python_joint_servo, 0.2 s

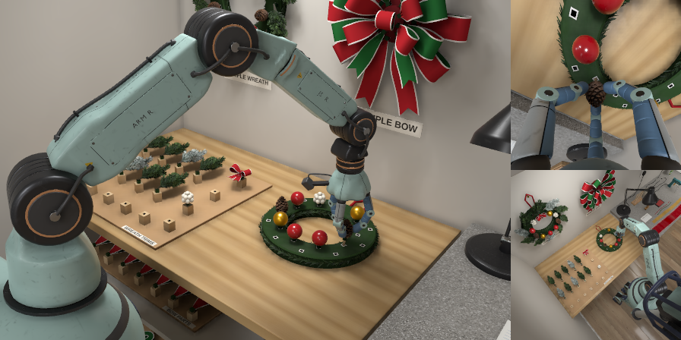R joints 27 43 82 1 48 -33, 535 -274 76, 4 -4 -100, 99 10 4, 26, tips 0 -21 146, 18 11 146, -18 10 145. Torso joints 320. Base. Camera -393 -678 690, 73 52 -43, 59 -80 3
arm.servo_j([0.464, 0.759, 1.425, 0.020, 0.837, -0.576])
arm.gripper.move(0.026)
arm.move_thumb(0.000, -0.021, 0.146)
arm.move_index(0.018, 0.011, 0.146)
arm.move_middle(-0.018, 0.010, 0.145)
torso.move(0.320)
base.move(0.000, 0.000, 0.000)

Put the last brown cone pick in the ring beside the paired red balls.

arm.servo_j([0.464, 0.783, 1.425, 0.021, 0.814, -0.576])
arm.gripper.move(0.010)
arm.move_thumb(-0.001, 0.001, 0.135)
arm.move_index(-0.009, -0.006, 0.127)
arm.move_middle(0.009, -0.003, 0.128)
